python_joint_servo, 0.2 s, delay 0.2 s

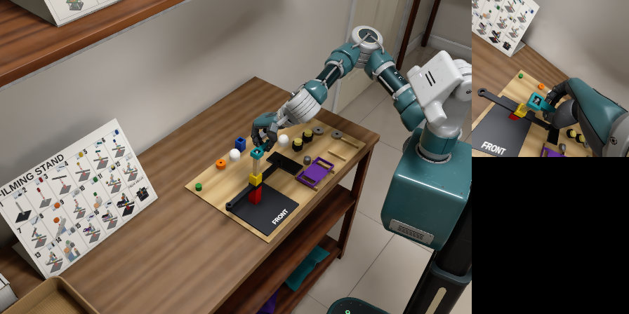R joints 109 33 -99 120 67 -88 99, 500 -23 234, 1 1 -100, 98 -20 1, 11, tips 15 33 124, 24 59 124, 6 60 125, -10 43 56, -22 42 51. Torso joints 664. Base. Camera 53 933 1179, 36 -63 -69, -87 -50 1
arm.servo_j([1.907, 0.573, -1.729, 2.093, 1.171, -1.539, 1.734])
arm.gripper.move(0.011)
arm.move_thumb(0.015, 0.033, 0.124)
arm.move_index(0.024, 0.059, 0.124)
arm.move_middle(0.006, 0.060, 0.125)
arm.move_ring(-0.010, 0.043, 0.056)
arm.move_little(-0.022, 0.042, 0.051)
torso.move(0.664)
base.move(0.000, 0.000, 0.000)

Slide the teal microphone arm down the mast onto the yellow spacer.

arm.servo_j([1.890, 0.574, -1.740, 2.098, 1.149, -1.532, 1.743])
arm.gripper.move(0.000)
arm.move_thumb(0.017, 0.049, 0.119)
arm.move_index(0.022, 0.051, 0.122)
arm.move_middle(0.006, 0.052, 0.121)
arm.move_little(-0.021, 0.042, 0.051)
